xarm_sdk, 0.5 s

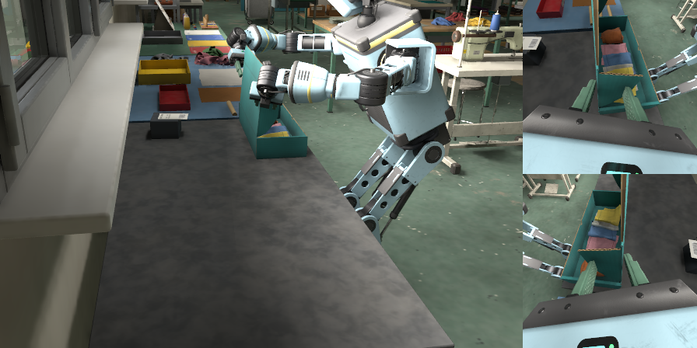R 542 -221 204, -10 79 -60, 95 25 16, 50. L 547 230 202, -12 -79 -60, -95 27 -17, 49. Base. Camera 893 1990 710, -17 -90 -40, -98 18 2
right.set_servo_cartesian([541.7, -221.3, 204.2, 164.7, -51.4, 116.6])
right.set_gripper_position(385)
left.set_servo_cartesian([546.8, 230.3, 202.0, -164.5, -51.3, -117.8])
left.set_gripper_position(382)
base.move(0.0, 0.0, 0.0)

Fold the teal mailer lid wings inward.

right.set_servo_cartesian([516.3, -221.8, 192.6, 149.1, -44.7, 128.2])
right.set_gripper_position(383)
left.set_servo_cartesian([521.0, 230.6, 190.6, -149.2, -44.5, -129.2])
left.set_gripper_position(380)
base.move(0.0, 0.2, 0.0)
